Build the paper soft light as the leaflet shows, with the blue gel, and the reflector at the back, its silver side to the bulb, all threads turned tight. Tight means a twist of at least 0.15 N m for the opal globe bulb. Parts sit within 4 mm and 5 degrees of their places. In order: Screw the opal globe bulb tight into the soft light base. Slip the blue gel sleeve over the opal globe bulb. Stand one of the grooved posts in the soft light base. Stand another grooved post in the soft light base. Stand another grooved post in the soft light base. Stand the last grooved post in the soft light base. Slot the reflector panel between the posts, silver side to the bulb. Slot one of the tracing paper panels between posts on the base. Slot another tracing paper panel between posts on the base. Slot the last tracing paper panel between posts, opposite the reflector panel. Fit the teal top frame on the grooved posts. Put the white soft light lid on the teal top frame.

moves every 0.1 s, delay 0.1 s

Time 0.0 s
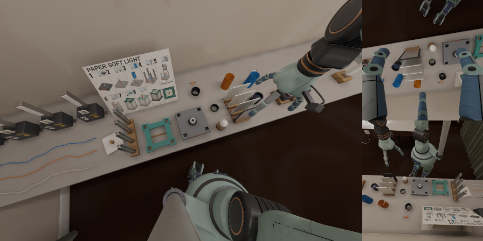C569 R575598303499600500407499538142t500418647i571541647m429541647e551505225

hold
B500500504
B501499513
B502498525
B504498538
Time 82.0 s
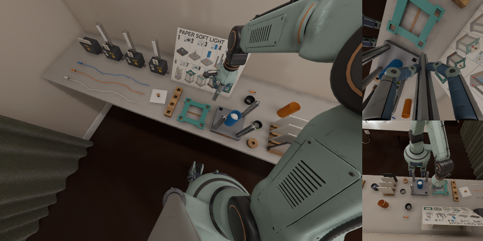C569 R548632337499600501537500593016t500487645i516508646m485508646e551519265

R524523487
R512520493
R504512498
R500507500m519494490
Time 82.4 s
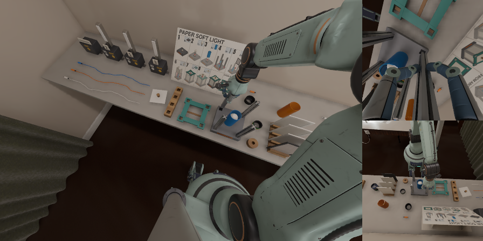C569 R559639331499600500537500593016t500487645i516508646m485508646e555519265

R500504501
R500503501
R500502500
hold
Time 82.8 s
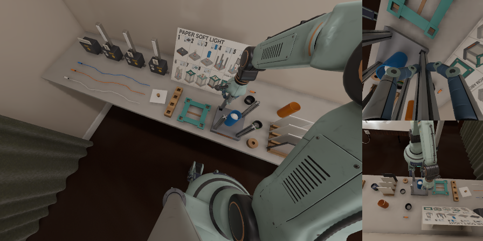C569 R560642331500600500537500593016t500487645i516508646m485508646e555520266

Rt500508496i482495491m519495491
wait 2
R499500500
R498501499
R498502498
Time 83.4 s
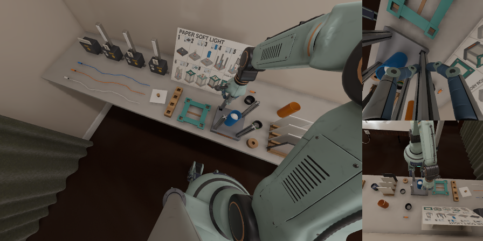C569 R560643331500600500537500593016t500487645i516508646m485508646e555521266

R499503498
R499503499
R499504500
R500505500
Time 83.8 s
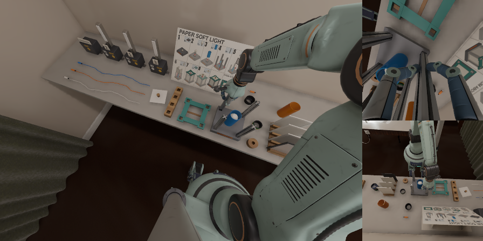C569 R559644330500600500537500593016t500487645i516508646m485508646e555521267

R500506500
R500505500
R500505500
R500505500t500507497i481496491m519495490
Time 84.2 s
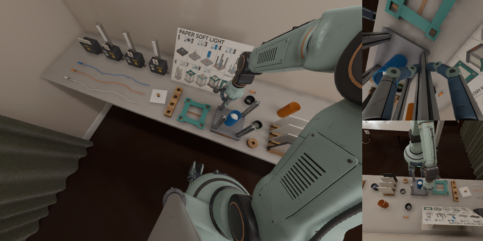C569 R559646330500600500537500593016t500487645i516508646m485508646e555522268

R500505500
R500505500
R500506500
R500506500m520495490
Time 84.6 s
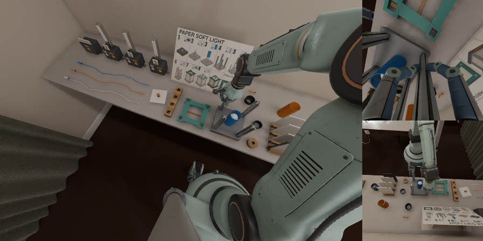C569 R559648331500600500537500593016t500487645i515509646m485508646e555523269

R500505500
R500504500
R500504500
R500504500t500503499i490498496m511497496
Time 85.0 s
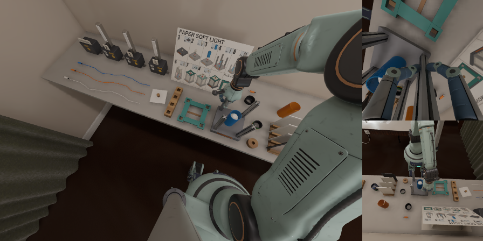C569 R559651330500600500537500593016t500487645i515509646m485508646e555524271

R500503500t500501500i499500500m501500500
Rt500498500i502501500m498501500
Rt500496500i503502500m497502500
Rt500490500i506504499m494504499
